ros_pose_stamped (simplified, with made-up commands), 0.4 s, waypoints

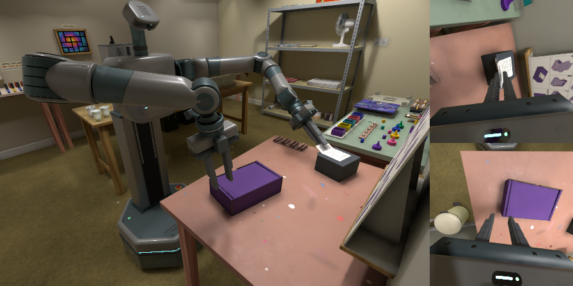R 699 -182 142, 5 16 -99, 26 95 17, 40. L 814 327 97, 78 -23 -58, 55 -16 82, 10. Base. Camera 1040 -570 524, -61 65 -45, 74 67 -3
right_pose: {position: {x: 0.6993, y: -0.1819, z: 0.1419}, orientation: {x: 0.133, y: 0.987, z: 0.084, w: 0.012}}
right_gripper: {position: 0.0399}
left_pose: {position: {x: 0.8144, y: 0.3267, z: 0.0973}, orientation: {x: 0.711, y: 0.532, z: 0.277, w: 0.367}}
left_gripper: {position: 0.0104}
base: {forward: 0.0000, left: 0.0000, turn_left: 0.000}

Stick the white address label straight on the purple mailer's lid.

right_pose: {position: {x: 0.6993, y: -0.1818, z: 0.1418}, orientation: {x: 0.133, y: 0.987, z: 0.084, w: 0.012}}
left_pose: {position: {x: 0.8142, y: 0.3270, z: 0.0977}, orientation: {x: 0.711, y: 0.533, z: 0.277, w: 0.366}}
left_gripper: {position: 0.0000}
base: {forward: -0.0001, left: 0.0000, turn_left: 0.000}
